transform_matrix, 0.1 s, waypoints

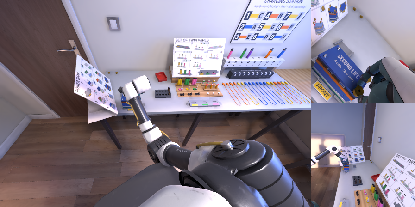R 579 -235 101, 1 -1 -100, 97 -25 2, 4, tips 8 33 124, 21 59 125, 7 45 78, -10 40 69, -21 39 62. Base. Head -32 47. Camera 77 -46 646, 55 -36 -75, -53 -85 2
matrix: 0.248 0.969 0.014 0.579 0.969 -0.248 -0.012 -0.235 -0.008 0.017 -1.000 0.101; gripper: 0.004; thumb: 0.008 0.033 0.124; index: 0.021 0.059 0.125; middle: 0.007 0.045 0.078; ring: -0.010 0.040 0.069; little: -0.021 0.039 0.062
base: 0.000 0.000 0.000
head: -0.560 0.820

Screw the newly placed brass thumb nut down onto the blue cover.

matrix: 0.242 0.970 0.009 0.579 0.970 -0.242 -0.011 -0.234 -0.009 0.011 -1.000 0.102; gripper: 0.000; thumb: 0.018 0.047 0.120; index: 0.018 0.046 0.119; ring: -0.010 0.040 0.068; little: -0.021 0.039 0.061
base: 0.000 0.000 0.001
head: -0.544 0.826
